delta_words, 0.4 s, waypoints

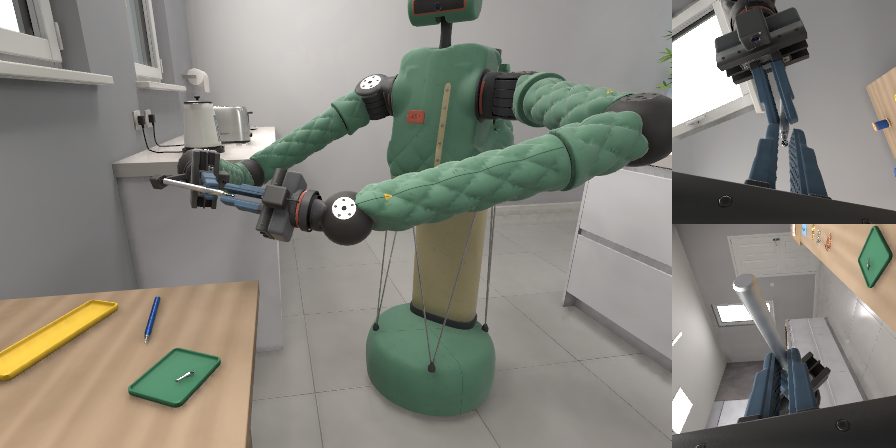R -223 153 662, 42 3 -91, -16 99 -5, 9. L -182 157 642, -95 -13 27, -26 78 -56, 12. Camera 348, 0 31 95, 100 1 0

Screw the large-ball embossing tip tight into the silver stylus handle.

R right 0 close 9 L right 0 tipaway 1 close 12
